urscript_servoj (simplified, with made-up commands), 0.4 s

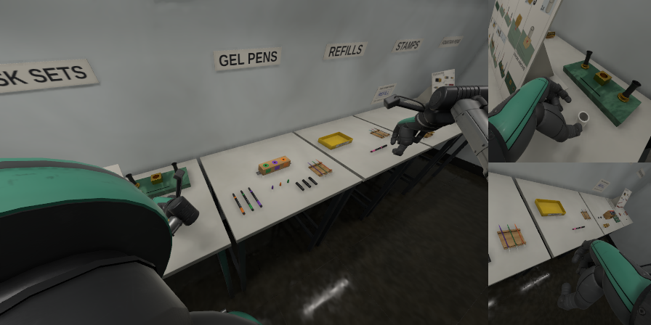R joints 81 -5 -21 26 14 -68 9, 727 -93 267, 0 -1 -100, 100 9 0, 26, tips 16 19 107, 16 76 108, 6 43 75, -10 40 66, -22 39 60. L joints -35 13 18 131 -34 -88 139, 243 512 81, 53 47 -70, 65 -76 -1, 29, tips 15 -16 124, 15 -77 126, 6 -43 74, -10 -40 66, -22 -39 60. Torso joints 360. Base. Head 35 38. Camera 83 49 580, 63 45 -63, 57 -82 -2
right: servoj([1.4168, -0.0887, -0.3647, 0.4586, 0.2464, -1.1889, 0.1620])
right: rq_move(185)
right: set_thumb([0.016, 0.019, 0.107])
right: set_index([0.016, 0.076, 0.108])
right: set_middle([0.006, 0.043, 0.075])
right: set_ring([-0.010, 0.040, 0.066])
right: set_little([-0.022, 0.039, 0.060])
left: servoj([-0.6083, 0.2286, 0.3212, 2.2866, -0.5963, -1.5418, 2.4174])
left: rq_move(178)
left: set_thumb([0.015, -0.016, 0.124])
left: set_index([0.015, -0.077, 0.126])
left: set_middle([0.006, -0.043, 0.074])
left: set_ring([-0.010, -0.040, 0.066])
left: set_little([-0.022, -0.039, 0.060])
set_torso([0.360])
set_base([0.000, 0.000, 0.0000])
set_head([0.6112, 0.6559])

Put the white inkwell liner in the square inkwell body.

right: servoj([1.4139, -0.0880, -0.3651, 0.4616, 0.2460, -1.1884, 0.1626])
right: rq_move(184)
right: set_thumb([0.016, 0.018, 0.107])
right: set_middle([0.006, 0.043, 0.074])
right: set_little([-0.021, 0.039, 0.060])
left: servoj([-0.6330, 0.2203, 0.3071, 2.2913, -0.5997, -1.5182, 2.4454])
left: rq_move(179)
left: set_index([0.014, -0.077, 0.125])
left: set_middle([0.006, -0.043, 0.075])
left: set_ring([-0.010, -0.040, 0.067])
left: set_little([-0.021, -0.039, 0.060])
set_torso([0.361])
set_head([0.6112, 0.6549])
